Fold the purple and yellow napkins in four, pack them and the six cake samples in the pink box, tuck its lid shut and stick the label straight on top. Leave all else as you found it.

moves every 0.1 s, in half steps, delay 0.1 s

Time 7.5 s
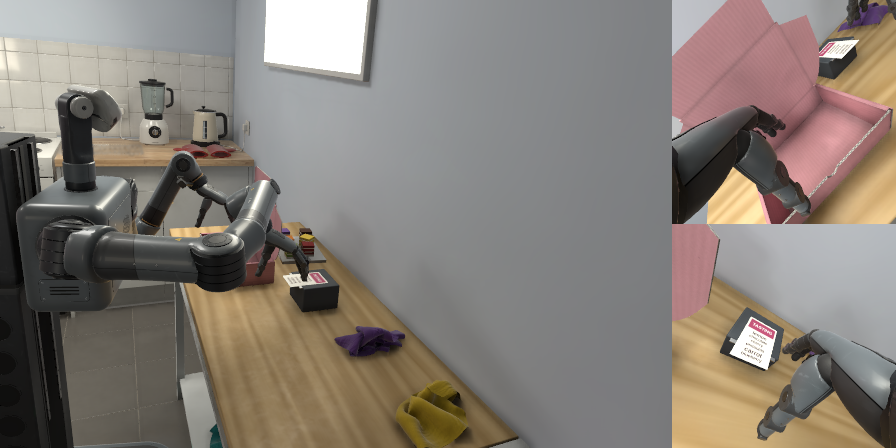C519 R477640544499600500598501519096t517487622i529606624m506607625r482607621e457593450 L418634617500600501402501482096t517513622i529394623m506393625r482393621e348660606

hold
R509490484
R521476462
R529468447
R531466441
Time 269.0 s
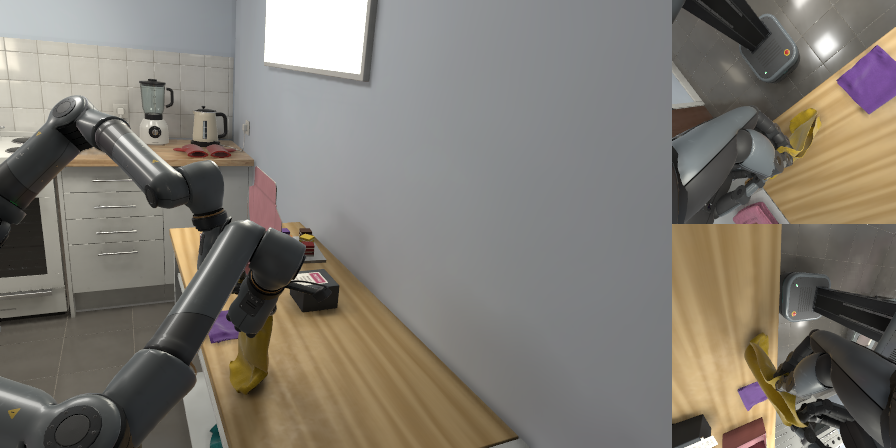C519 R477621453500546589446575461000t515542624i524552625m506553626r487548621e447603347 L465610471573564524553425540000t517458623i524445624m506448625r487452621e370544506

R517520511 L517520511
R518518512500502500500 L521518513502500499500
R519518511 L522518512502502499500
R520518508500502500500 L521518510
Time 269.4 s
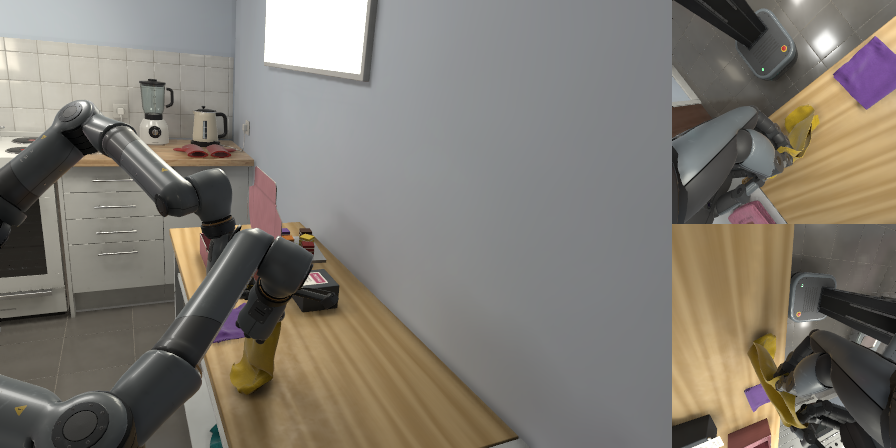C519 R481625455501546589447576462000t515542624i524552625m506553626r487548621e447604350 L469614474574563525552424539000t517458623i524445624m506448625r487452621e373546506

R518518509502502499500 L521516510500502500500
R518518509 L519518511
R518518509500502500500e501518519 L519518511499502498500e513508498
R517516511e499534527 L518518509e512508497
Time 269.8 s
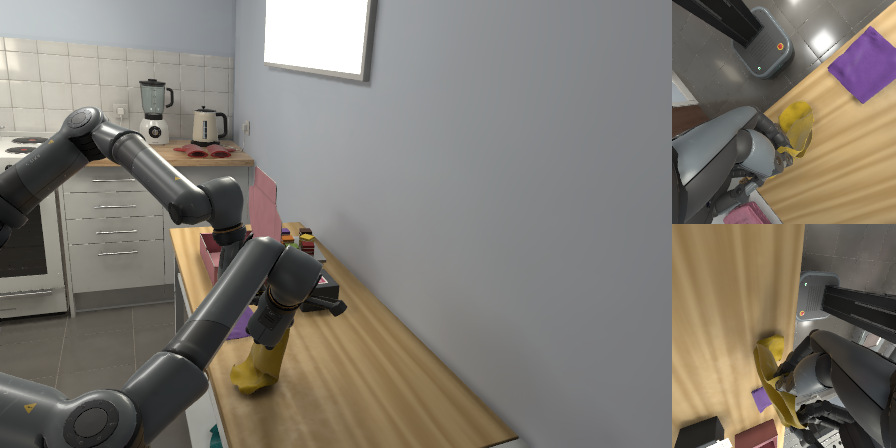C519 R485629457503545589447576463000t515542624i524552625m506553626r487548621e448606353 L474618476574563524553424538000t517458623i524445624m506448625r487452621e376550506

R512512507e498530518 L511510505500502500500
Re499510506
R499498498499502498500
hold
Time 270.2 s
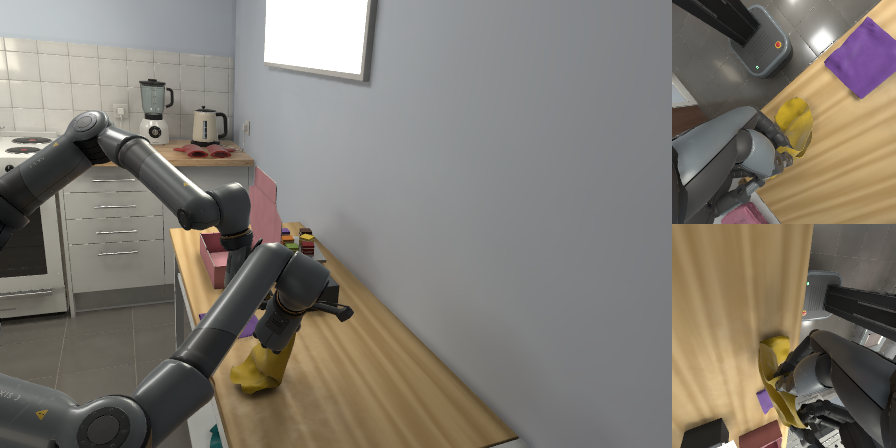C519 R488631458503545589446576463000t515542624i524552625m506553626r487548621e448611357 L477621478574563523553424537000t517458623i524445624m506448625r487452621e378551505

hold
L501500502
hold
R494488499500502500500 L496492501499502498500
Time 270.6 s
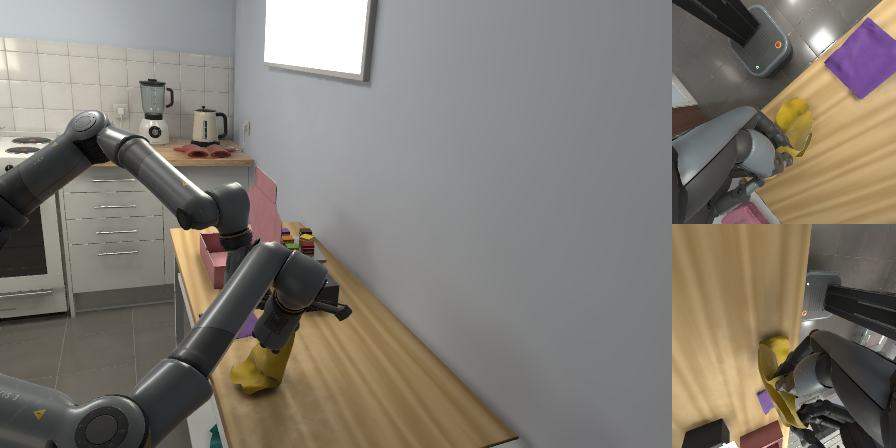C519 R488631458504546589446576463000t515542624i524552625m506553626r487548621e448611356 L477621477574563523553424537000t517458623i524445624m506448625r487452621e378551505

R488474496499508498500 L489480502496508498500
R485464496496510498500 L485472503496510498500
R483462497496510498500 L483472504496510498500
R483464497496510498500 L485474503496510498500
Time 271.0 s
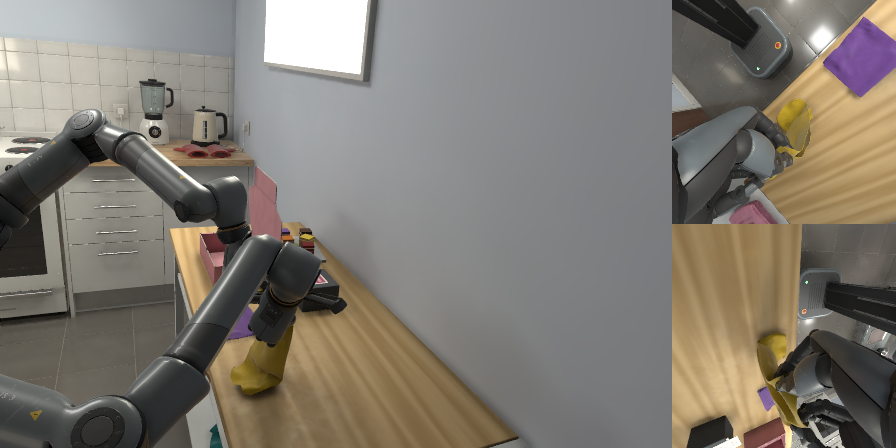C519 R486627457509547588445576465000t515542624i524552625m506553626r487548621e448609355 L475617478576562518554424536000t517458623i524445624m506448625r487452621e375550508

R485466496496510498500 L487474502496512498500
R483464497496510498500 L487472502496510498500e481494511
R482464495496510498500 L487474502496510498500e479494509
R484464494496510498500 L487472502496510498500e481496511
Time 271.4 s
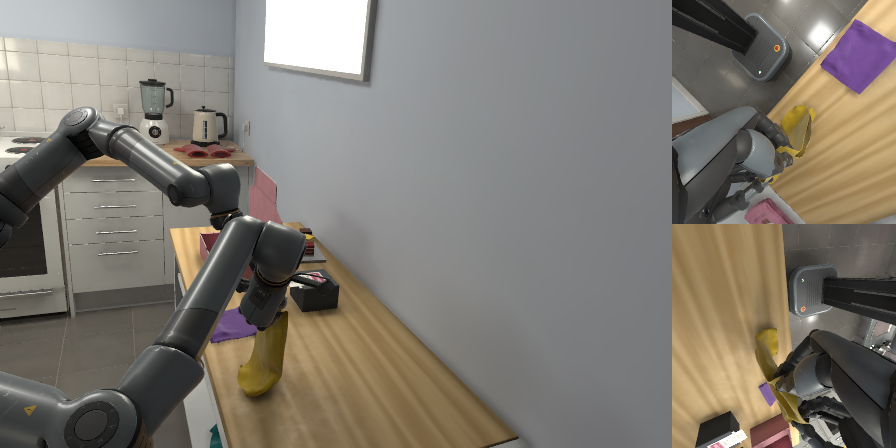C519 R483619457516549586444576467000t515542624i524552625m506553626r487548621e448606353 L472612478578562510555424534000t517458623i524445624m506448625r487452621e370550512

R483464497496510498500 L487474502496510498500
R483464497496510498500 L486474504496510498500
R483466497496510498500 L486476504496510498500
R481474496496508498500 L484480501497510499500
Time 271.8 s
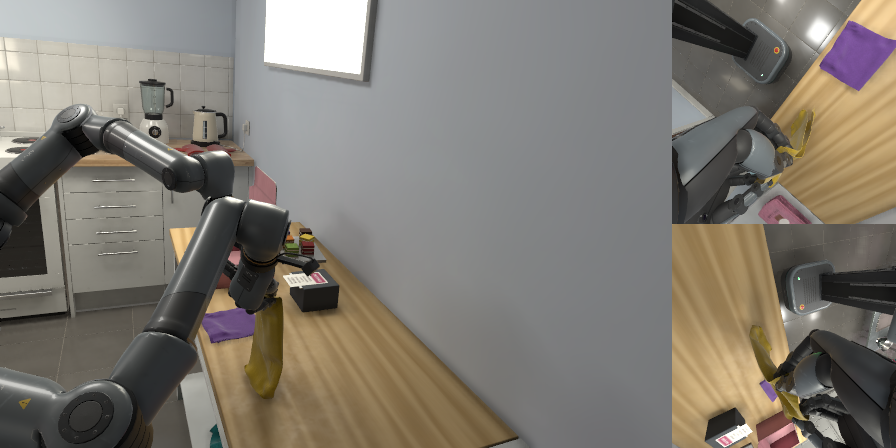C519 R480611455524551583443576469000t515542624i524552625m506553626r487548621e448602352 L469606478580560502556424532000t517458623i524445624m506448625r487452621e366549514

R476486492497506499500 L479490497500508500500
R473490492499506498500 L474494493500506500500
R472492490499506498500 L474494493499504498500
R470492491497506499500 L475496495497504499500
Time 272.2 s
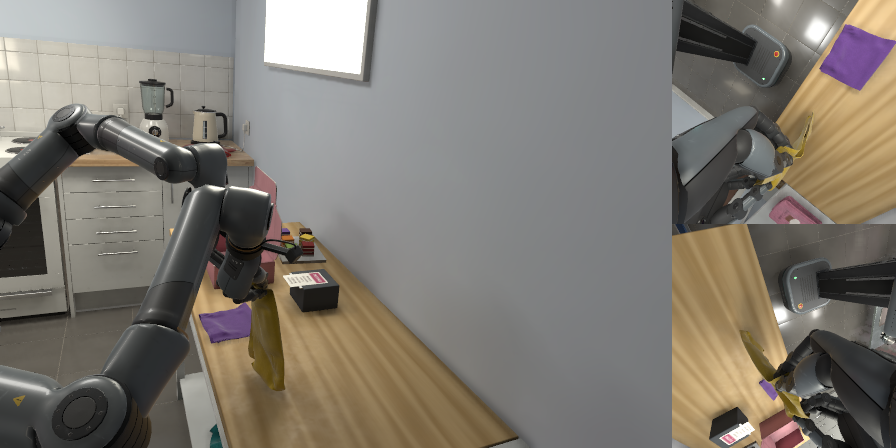C519 R475607454529552580442576471000t515542624i524552625m506553626r487548621e448600351 L464603477580560496558424530000t517458623i524445624m506448625r487452621e362550517

R471494493498504501500 L473496496498506501500e478496507
R472494494500504500500 L473496496500506500500e477494506
R471494493499506498500 L475496495499504498500
R470492491497506499500 L475496495497504499500
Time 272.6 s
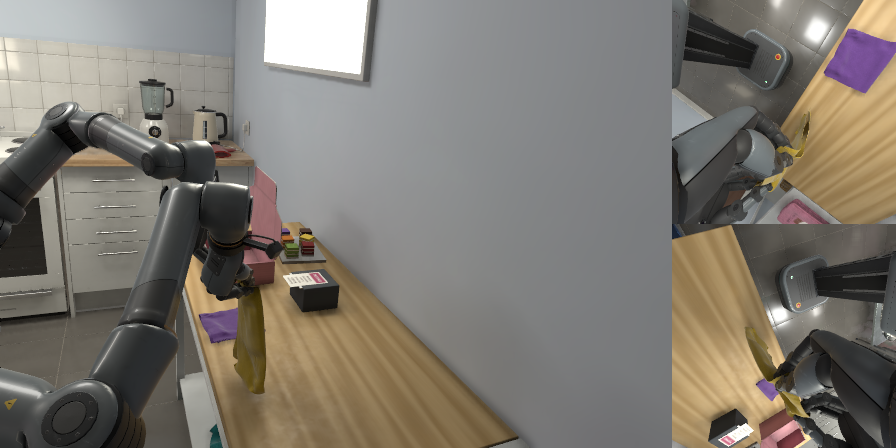C519 R469606452533553578441576473000t515542624i524552625m506553626r487548621e447599348 L459602476580559492559424528000t517458623i524445624m506448625r487452621e357549519

R471492493498504501500 L475496495498506501500
R471494493498504501500 L473496496500506500500
R473494492497506499500 L474496493500506500500
R470492491499506498500 L475494495500506500500
